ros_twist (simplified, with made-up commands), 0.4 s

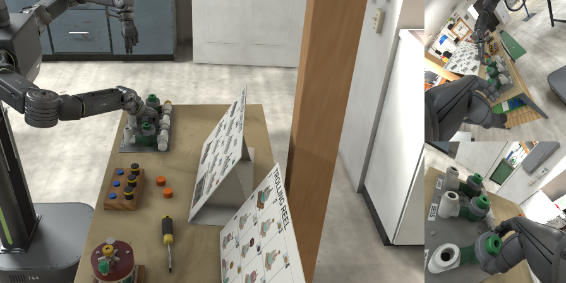R 553 -149 73, 0 0 -100, 70 72 0, 51, tips 12 7 105, 20 71 105, 5 71 105, -9 36 47, -18 35 43. L 443 281 203, 1 0 -100, -26 97 0, 31, tips 13 -17 105, 20 -61 105, 6 -61 105, -9 -34 55, -18 -32 50. Base. Camera 745 -1588 995, 3 82 -56, 100 -3 1

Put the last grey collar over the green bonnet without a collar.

right_twist: {linear: {x: -0.005, y: -0.001, z: -0.004}, angular: {x: -0.02, y: 0.03, z: -1.45}}
right_gripper: {position: 0.037}
right_thumb: {thumb_x: 0.000, thumb_y: 0.000, thumb_z: 0.000}
right_index: {index_x: 0.000, index_y: 0.000, index_z: 0.000}
right_middle: {middle_x: 0.000, middle_y: 0.000, middle_z: 0.000}
right_ring: {ring_x: 0.000, ring_y: 0.000, ring_z: 0.000}
right_little: {little_x: 0.000, little_y: 0.000, little_z: 0.000}
left_twist: {linear: {x: 0.000, y: 0.000, z: 0.000}, angular: {x: 0.00, y: 0.00, z: 0.00}}
left_gripper: {position: 0.031}
left_thumb: {thumb_x: 0.000, thumb_y: 0.000, thumb_z: 0.000}
left_index: {index_x: 0.000, index_y: 0.000, index_z: 0.000}
left_middle: {middle_x: 0.000, middle_y: 0.000, middle_z: 0.000}
left_ring: {ring_x: 0.000, ring_y: 0.000, ring_z: 0.000}
left_little: {little_x: 0.000, little_y: 0.000, little_z: 0.000}
cmd_vel: {linear: {x: 0.000, y: 0.000}, angular: {z: 0.000}}
